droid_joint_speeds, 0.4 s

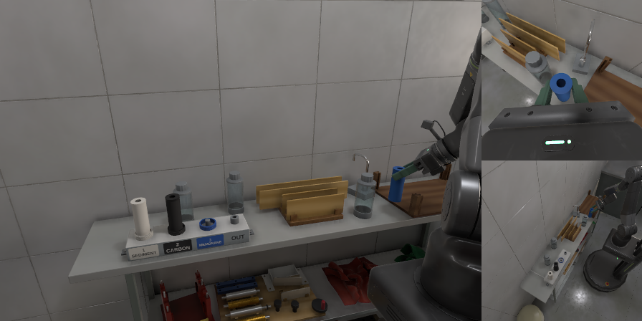R joints 41 32 106 65 54 54, 431 -145 141, 58 46 -67, 63 -78 0, 37. Torso joints 463. Base. Camera -279 491 500, 92 -18 -34, -20 -98 -3

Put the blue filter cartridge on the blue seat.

[-0.22, -0.55, -0.08, -0.34, 0.31, 0.65, 0.74, 0.000, 0.000, 0.000, 0.000]
